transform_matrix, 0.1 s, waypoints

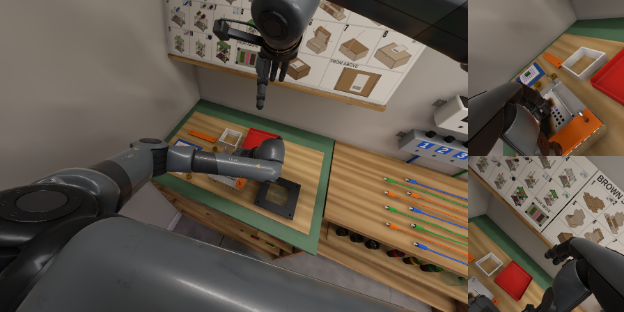R 503 49 453, 0 0 -100, 100 0 0, 96, tips 17 -13 122, 29 106 123, 6 107 125, -18 107 121. L 488 86 88, 1 0 -100, -23 -97 0, 48, tips 17 -14 124, 26 -79 125, 6 -79 125, -13 -40 66. Base. Head 16 56. Camera 119 19 711, 54 15 -83, 28 -96 0
right matrix: 0.000 1.000 0.000 0.503 1.000 0.000 -0.001 0.049 -0.001 0.000 -1.000 0.453; gripper: 0.096; thumb: 0.017 -0.013 0.122; index: 0.029 0.106 0.123; middle: 0.006 0.107 0.125; ring: -0.018 0.107 0.121
left matrix: 0.972 -0.233 0.007 0.488 -0.233 -0.972 -0.002 0.086 0.007 0.000 -1.000 0.088; gripper: 0.048; thumb: 0.017 -0.014 0.124; index: 0.026 -0.079 0.125; middle: 0.006 -0.079 0.125; ring: -0.013 -0.040 0.066
base: 0.000 0.000 0.000
head: 0.279 0.977

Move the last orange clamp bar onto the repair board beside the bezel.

right matrix: 0.000 1.000 0.000 0.503 1.000 0.000 0.000 0.049 0.000 0.000 -1.000 0.454
left matrix: 0.988 -0.157 0.008 0.480 -0.157 -0.988 -0.001 0.073 0.008 0.000 -1.000 0.081; thumb: 0.017 -0.015 0.124; index: 0.027 -0.078 0.125
base: 0.000 0.000 0.001
head: 0.292 0.973
